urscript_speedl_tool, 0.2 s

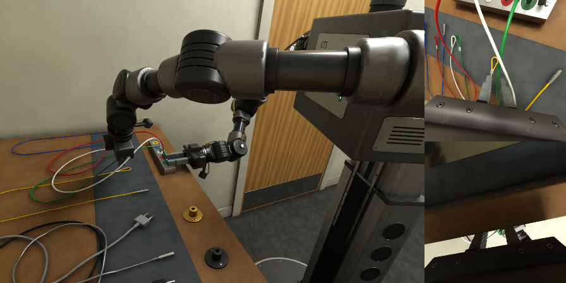R -123 432 734, -90 -2 -44, 44 0 -90, 32. L -264 397 654, -22 91 36, 48 42 -77, 16. Base. Camera 1268, 3 43 90, 100 -8 0

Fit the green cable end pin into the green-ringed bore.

speedl(in_tool([0.002, -0.001, -0.008, 0.00, 0.00, 0.00]), a=5) # right
rq_move(181) # right
speedl(in_tool([0.001, 0.000, -0.005, 0.00, 0.00, 0.00]), a=5) # left
rq_move(218) # left
set_base([0.000, 0.000, 0.00])
